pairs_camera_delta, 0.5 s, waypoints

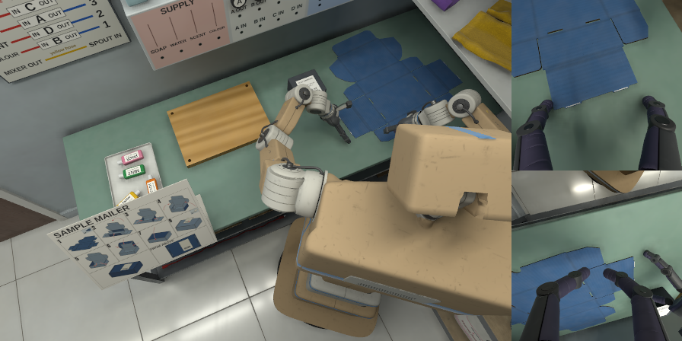R 504 -145 1216, -19 10 98, -97 10 -20, 19, tips 0 -18 146, 0 18 147. L 343 -185 1312, 58 20 79, 21 90 -37, 126, tips 0 78 144, 0 -75 145. Base. Camera 1173, -4 -37 -93

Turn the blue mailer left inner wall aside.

R: position x=+0 y=+3 z=+14 rotation rx=-0.5 ry=-0.5 rz=+0.3 grip=+1 thumb thumb_x=+0 thumb_y=+0 thumb_z=+0 index index_x=+0 index_y=+0 index_z=+0 | L: position x=-55 y=+54 z=-13 rotation rx=+0.5 ry=+4.6 rz=+12.7 grip=-16 thumb thumb_x=+0 thumb_y=-11 thumb_z=+4 index index_x=+0 index_y=+15 index_z=+5 | base forward=+0 left=+0 turn_left=+0.0
